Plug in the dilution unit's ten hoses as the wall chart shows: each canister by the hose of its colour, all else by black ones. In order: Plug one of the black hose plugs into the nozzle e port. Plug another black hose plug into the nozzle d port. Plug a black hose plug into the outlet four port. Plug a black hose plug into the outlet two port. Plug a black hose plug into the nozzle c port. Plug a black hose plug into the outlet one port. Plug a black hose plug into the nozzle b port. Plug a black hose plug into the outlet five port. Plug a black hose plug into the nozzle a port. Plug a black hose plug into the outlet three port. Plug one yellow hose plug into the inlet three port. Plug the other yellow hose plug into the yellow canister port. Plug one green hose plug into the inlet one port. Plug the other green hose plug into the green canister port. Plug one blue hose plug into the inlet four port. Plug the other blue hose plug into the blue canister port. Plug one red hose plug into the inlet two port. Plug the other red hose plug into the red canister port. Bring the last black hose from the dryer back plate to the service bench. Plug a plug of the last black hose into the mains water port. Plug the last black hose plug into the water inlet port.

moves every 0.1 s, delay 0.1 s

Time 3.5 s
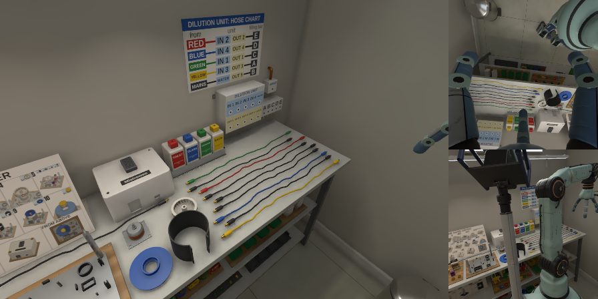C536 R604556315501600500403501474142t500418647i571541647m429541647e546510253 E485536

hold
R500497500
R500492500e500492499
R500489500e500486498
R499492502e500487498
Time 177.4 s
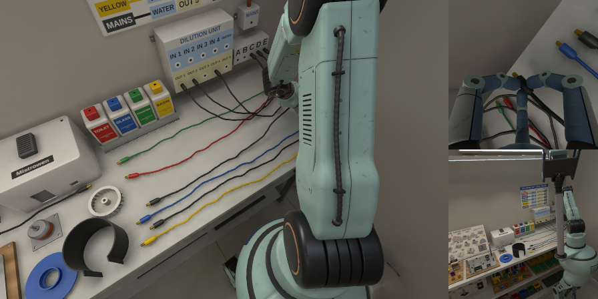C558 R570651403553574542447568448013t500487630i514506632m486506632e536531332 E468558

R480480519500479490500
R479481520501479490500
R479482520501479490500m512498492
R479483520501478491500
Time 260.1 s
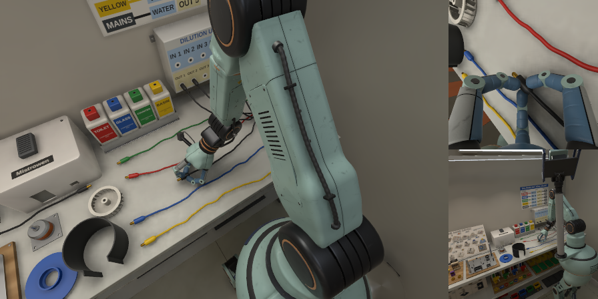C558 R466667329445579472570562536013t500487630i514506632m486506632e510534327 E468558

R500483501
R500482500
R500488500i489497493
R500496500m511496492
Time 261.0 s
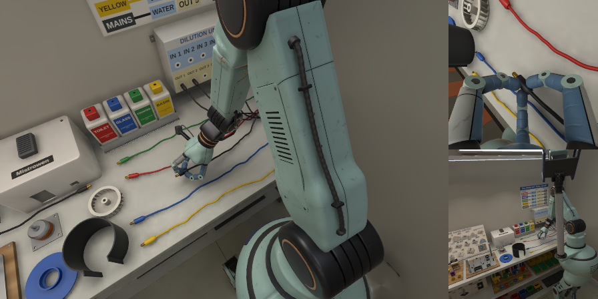C558 R466660329445579472570562536013t500487630i514506632m486506632e512528322 E468558

R502493504499504501500t500501500i488497492
R504479511496511502500
R508471520493517504500
R512472530492520505500
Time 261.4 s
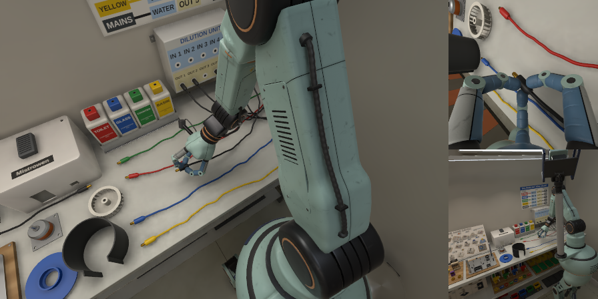C558 R467653333440576475572565525013t500487630i514506632m486506632e515526320 E468558

R514475536491521505500
R514477539491521505500m512497491
R514478540492521505500t500501501
R515479540492521505500i487498492
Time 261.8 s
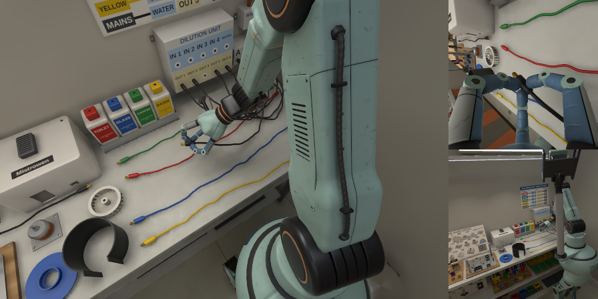C558 R473641351427568488569572489013t500487631i514506632m486506632e527521319 E468558

R515480541491522506500
R515483541492522506500
R515487542492522505500
R516490543492521505500
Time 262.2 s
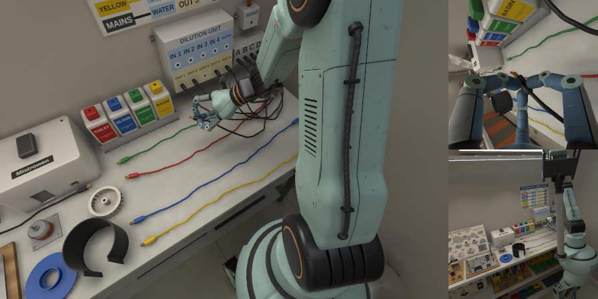C558 R479634368421561503556574462013t500487631i514506632m486506632e531521320 E468558

R516493543492521505500
R516495545492522505500m513497491
R514499544492522505500t500500501
R513501545492522505500
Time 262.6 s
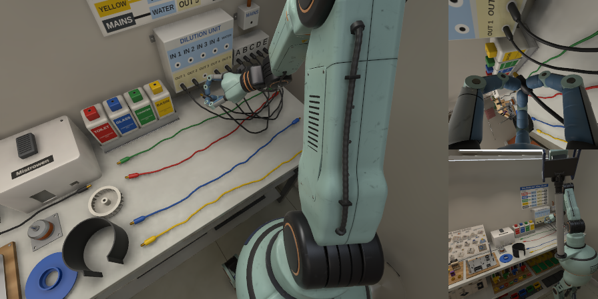C558 R486631388420557521533570437013t500487631i514506632m486506632e536524324 E468558

R508505544492521505500
R503510542492520505500
R497514535493518504500
R493515526495515503500m513498491
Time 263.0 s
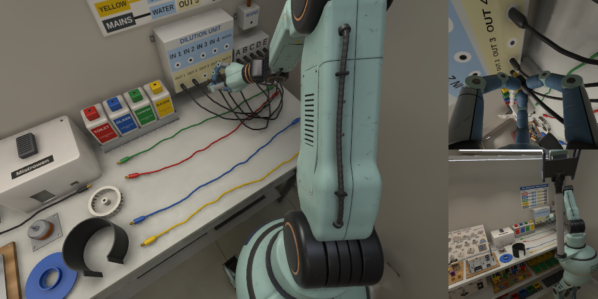C558 R489633407425554538506563422013t500487632i514506632m486506632e536529330 E468558

R492514518497510501500
R493512512
R494508507501501500500t500505496i488495493m511495493
R497504503
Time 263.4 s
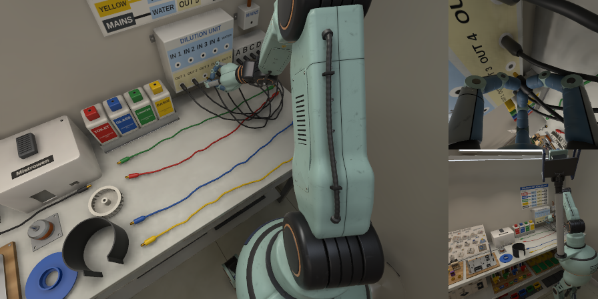C558 R486639415429555544496559420013t500487632i514506632m486506632e534535335 E468558

hold
Rt500504498m512495493
hold
hold
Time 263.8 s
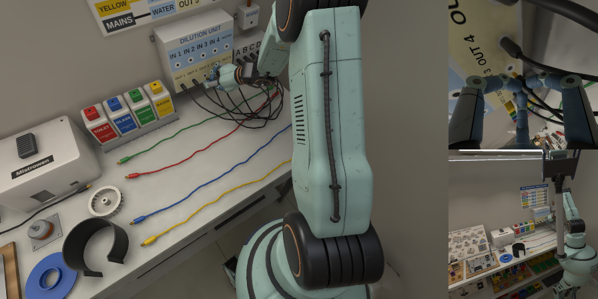C558 R486639416429554545496560420011t500490629i513506633m486506633e533536336 E468558

hold
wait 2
R499501503
R498501506
R497500507
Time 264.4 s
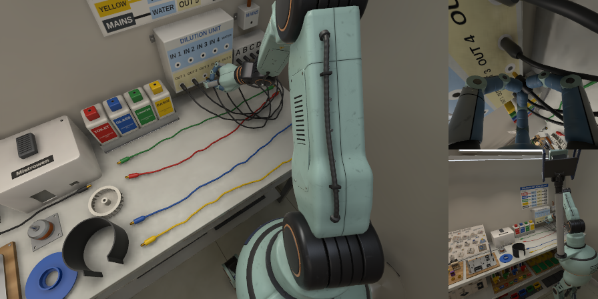C558 R486640416429554545496560420011t500490629i513506633m486506633e533536336 E468558

R497500506501501501500
R497500505503502502500
R498499505504503503500
R499499503503503502500
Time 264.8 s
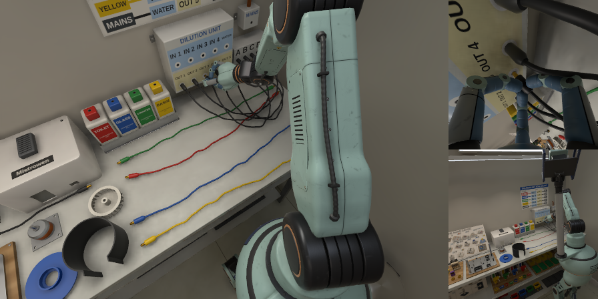C558 R485639419429553547493561421011t500490629i513506633m486506633e532537337 E468558

hold
Rt500502500i487495492
hold
R499500502501500500500t500504499i486494490m514493490
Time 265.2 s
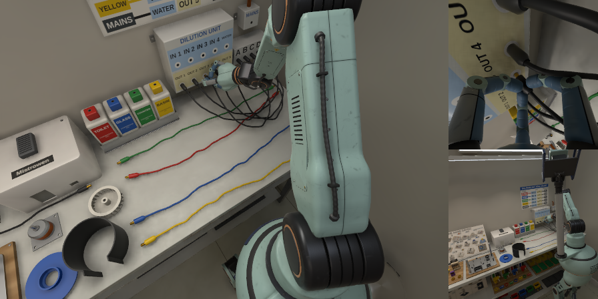C558 R485639419429550550490563423010t500491629i514506633m486506633e532537337 E468558

R499499503503501502500t500505498i483492488m517492488
R498499505504503503500
R498499506i484492488m516492488
R497499506502501500500i484493489m515492489
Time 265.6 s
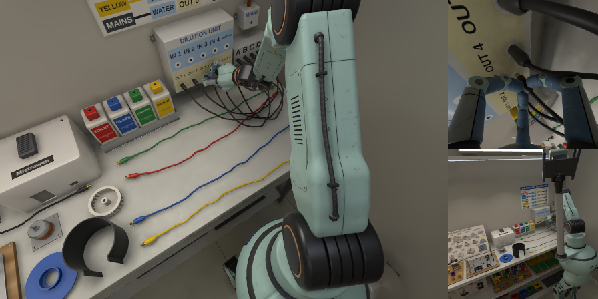C558 R484639420430547553487565425010t500492629i514506634m487507634e532538338 E468558

R497499506t500503499i485494490m514492490
R497500504t500502499i486494491m513493491
R497500504t500501500i487495492m512493492
hold
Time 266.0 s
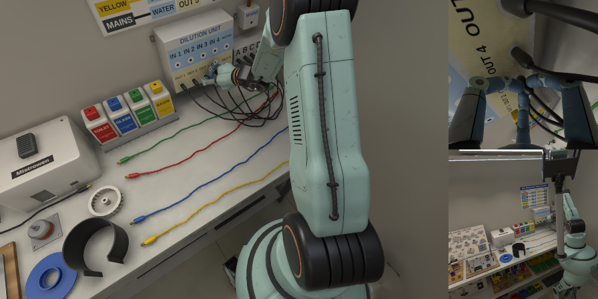C558 R484639421430547555486566426009t500492629i514505634m487508634e531538338 E468558

Rt500500501i488496493m511493493
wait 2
Rt500497502i491498495m507495495
R498500503t500492503i498502497m501499497
Rt500489504i502505499m497502499
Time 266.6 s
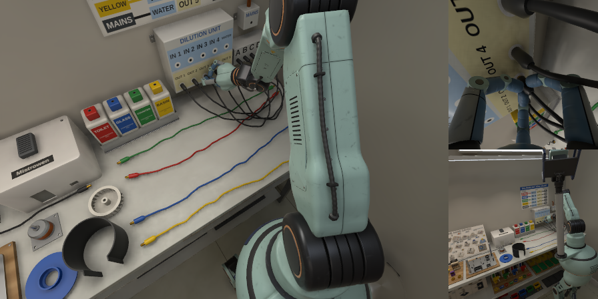C558 R484639421430546555486566426010t500491630i514505633m487507634e531538338 E468558

Rt500491502i503505499m496502499
Ri503505500m496502500
Rt500495501
Rt500495502i502502501m499501500
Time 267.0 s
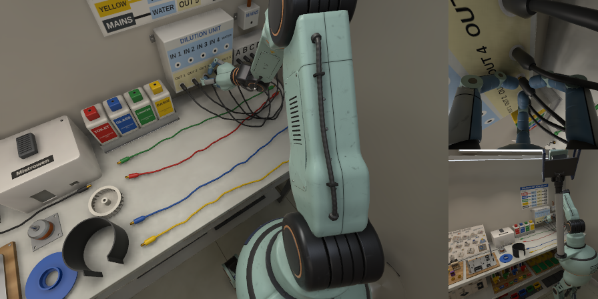C558 R484639421430546555486566426021t500484631i516510632m483510632e531538338 E468558

R500500501500500501500t500495502
R501501498502503505500t500495503m501500500
R502502495505507510500t500495503
R503503492506509511500t500498501i501500500
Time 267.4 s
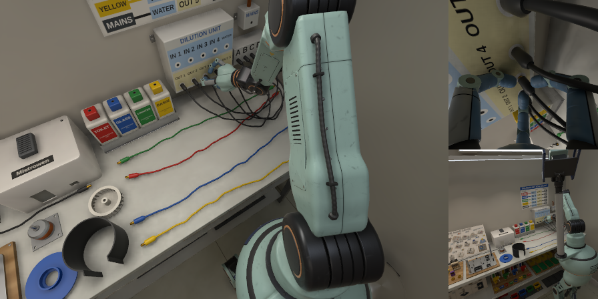C558 R484639421430541558480567429025t500479633i518511633m483510632e531539338 E468558

R504502491506509511500t500501499i500499500
R503501491507509512500t500502499i499499500
R503502492507509512500t500502499
R503503492506509511500
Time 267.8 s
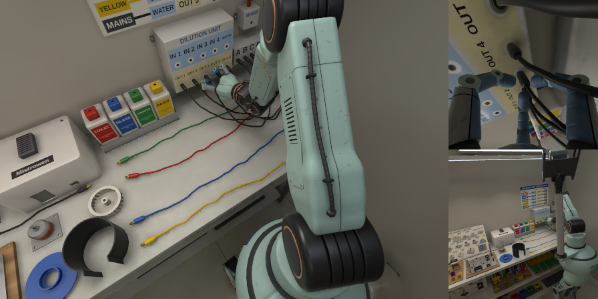C558 R485639417433523571459568440025t500479633i518510633m483510632e529543341 E468558

R503503492506509511500
R502501495504506507500
hold
hold
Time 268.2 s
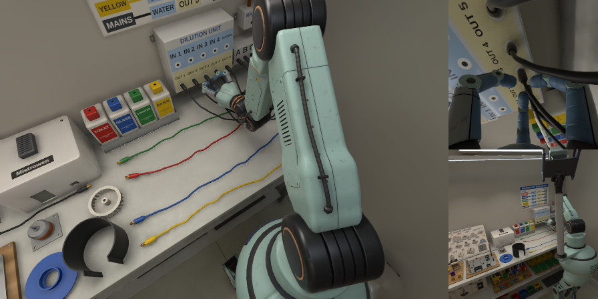C558 R487639415439510579445566449024t500480633i517510633m483510632e526549344 E468558

hold
Rt500505500i496497500m504497500
hold
Ri495497500m504497500
Rt500504500i495497500m504498500
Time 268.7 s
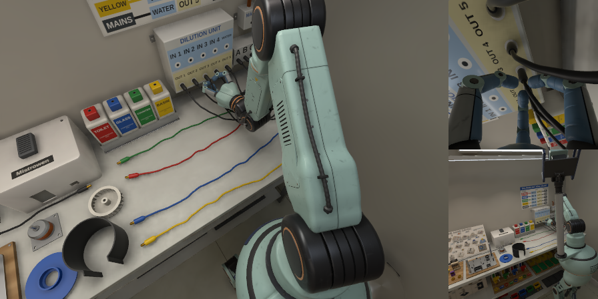C558 R487639415439510579445566449015t500485633i513508633m487508633e526549344 E468558

Rt500504500i495497500m504498500
Rt500504500i495497500m504498500
Rt500504500i495497499m504498500
Rt500505500i495497499m504497500
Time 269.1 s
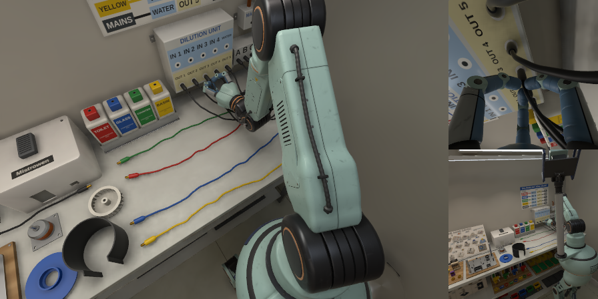C558 R487639415439510579445566449007t500489633i509505633m490506633e526549344 E468558

Rt500505500i495497499m505498500
Rt500505500i499500499m503499499
R499500502t500506500m501500499
R497500504t500506499
R496500506t500502498i494497497m505497497
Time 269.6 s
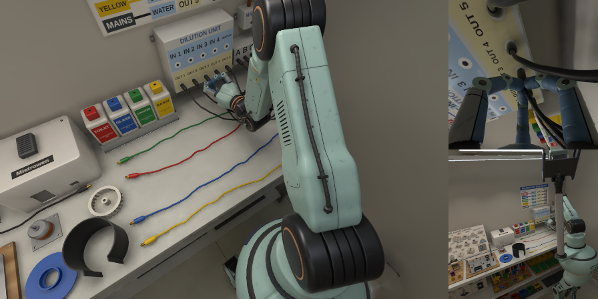C558 R487639415439510579445566449003t500494634i509505634m490505634e526549344 E468558

R495500508t500504496i490493494m510494494
R494500509t500506494i486491490m513491491
R493500511501500500500
R493500512
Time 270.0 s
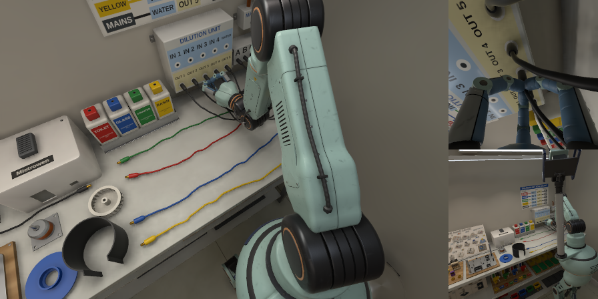C558 R485639417439510579445566449001t500495632i508505633m491506632e525550345 E468558

R492500513
R492499514
R492499513500500500500
R492499513
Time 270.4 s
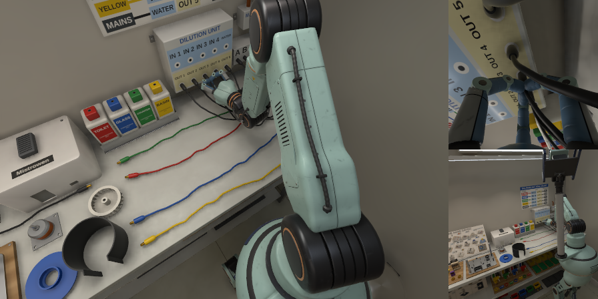C558 R484639419439509579445566449001t500495630i508505631m492505631e525550345 E468558

R492499513
hold
hold
R497500505t500505498i489493494m510493495
R501500499t500496501i497498498m502498499
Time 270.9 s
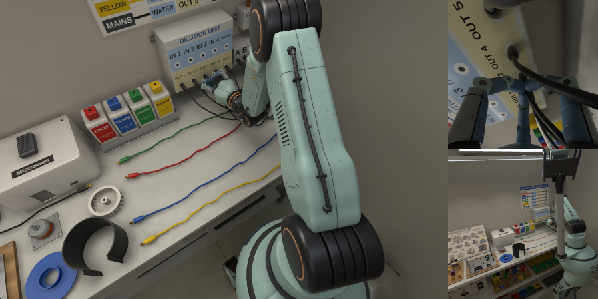C558 R484639420439510579445566449001t500495630i508505631m492506630e525550346 E468558

R501501499t500487503i507504501m493503502
R501500499t500484502i510506501m490505502
R502500498t500486502i511507502m489506503
R503500496t500494500i507504501
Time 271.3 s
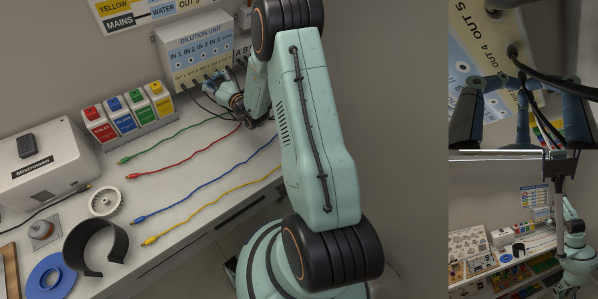C558 R486639417439509579445566449014t500485632i513507632m487507631e526550345 E468558

R504499496i503502500m497502500
R506496496
R516491494i499500500m501500500
R526485492500499499500m501500500
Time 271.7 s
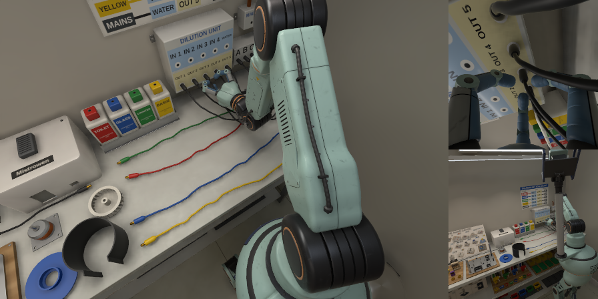C558 R489638415439509579445566449028t500478632i519511632m481511633e529547344 E468558

R531482490503493495500
R532483488505487490500
R529487487507483485500
R526489488509480482500
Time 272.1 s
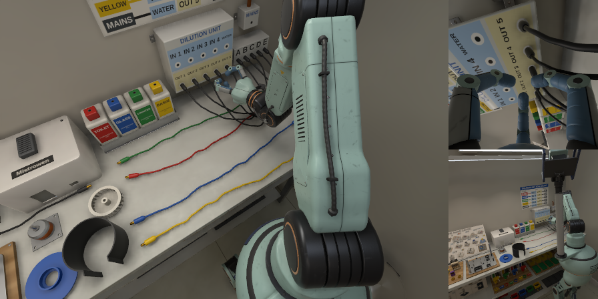C558 R500632411433512573455572447027t500478632i518511633m481511633e539541341 E468558

R523491489510479481500
R521492489511480481500
R521492490511480481500
R520493490511480481500
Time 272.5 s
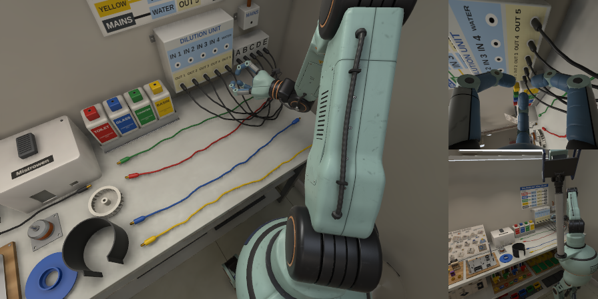C558 R510628405419523554493587452027t500478632i518511633m481511633e550535336 E468558

R518494490511481480500
R517493491511481480500
R516493491511481480500
R515494491510481480500
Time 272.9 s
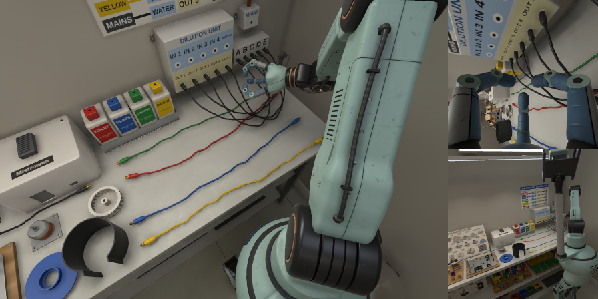C558 R518625400415541534532590471027t500478632i518511633m481511633e555530330 E468558

R514494491510481480500
R514494492510481481500
R514493491510480480500
R514495491509480480500
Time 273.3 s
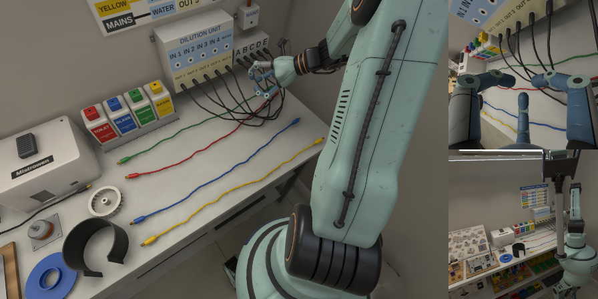C558 R526623396423561519562578499027t500478632i518511633m481511633e554525325 E468558

R514495491508480480500
R513496491507480480500
R513498491507479480500
R514499491506479480500
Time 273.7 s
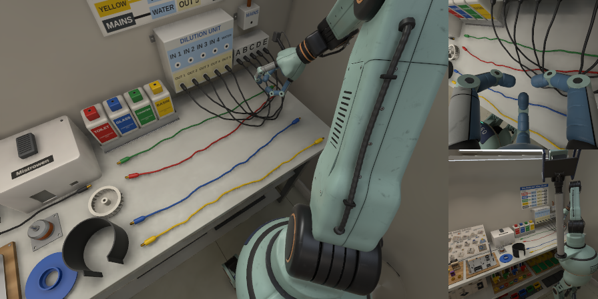C558 R533622391444582507579551534027t500478632i518511633m481511633e549519318 E468558

R514500491505479481500
R514502491504478481500
R513504490503477481500
R513504490502477481500
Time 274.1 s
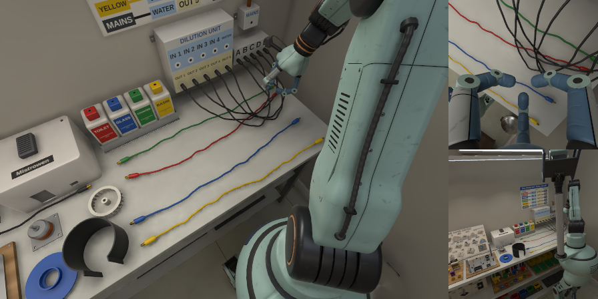C558 R540622387465594500575528559027t500478632i518511633m481511633e546517315 E468558

R512506491501477482500
R511508491500477483500
R511509491499477484500
R511509491498476484500
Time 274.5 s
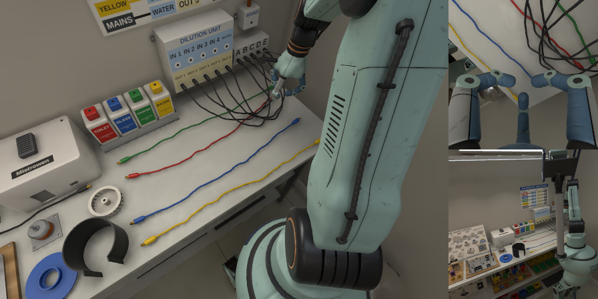C558 R546625383493600495554508584027t500478632i518511633m481511633e542516313 E468558

R511510491497475484500
R511511492496475484500
R511511492495475485500
R511511492495475486500
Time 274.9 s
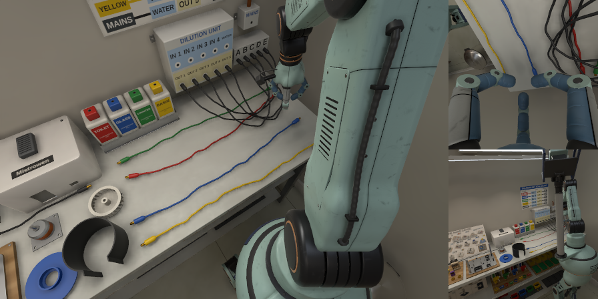C558 R552629379519598493520503598027t500478632i518511633m481511633e538516314 E468558

R510511491494475487500
R511511491493474487500
R511510492493475487500
R511511491493475488500
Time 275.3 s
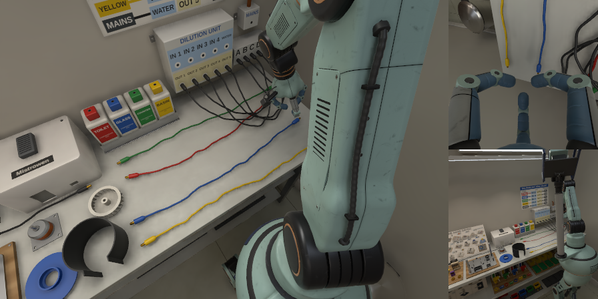C558 R557634376541591497482511598027t500478632i518511633m481511633e535517315 E468558

R512511491492475489500
R511510492491477490500
R506506495494486494500
hold
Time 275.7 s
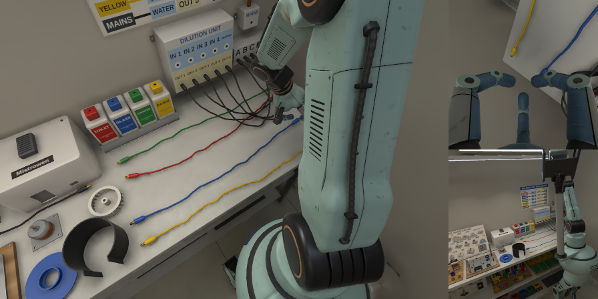C558 R563639372555583504451528582027t500478632i518511633m481511633e533518316 E468558

hold
hold
R506505496496489496500
R511510492491478492500
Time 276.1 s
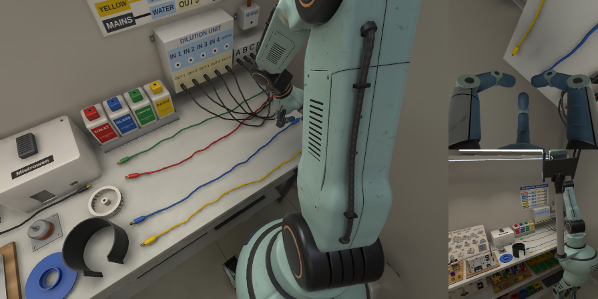C558 R563639372557582505448531580027t500478632i518511633m481511633e532518316 E468558

R512511491489475491500
R513511491488475491500
R514512491488475493500
R514513491487474494500
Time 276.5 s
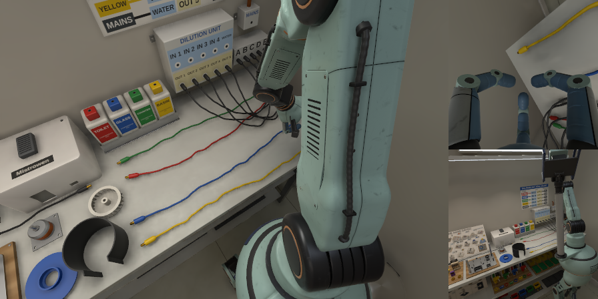C558 R570644368564575516428551546027t500478632i518511633m481511633e533520319 E468558

R514514491487475494500
R514515491487475495500
R513516492486475496500
R513518493486475496500
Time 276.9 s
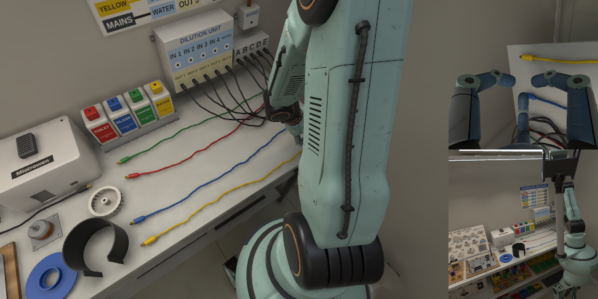C558 R575650365562574524422562510027t500478632i518511633m481511633e535521321 E468558

R512520495486475497500
R511521497487476499500
R508520499491484500500
R506519500496491500500
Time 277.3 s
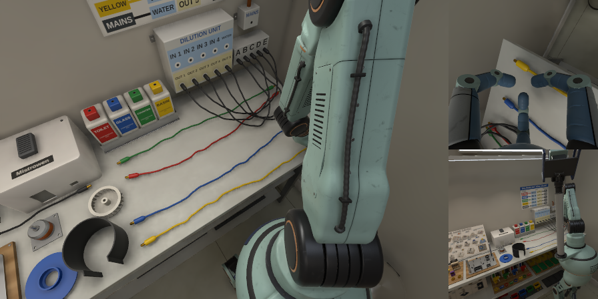C558 R580659363555578530429563468027t500478632i518511633m481511633e541525326 E468558

R502511501
R501503500500499500500
R500500500
hold
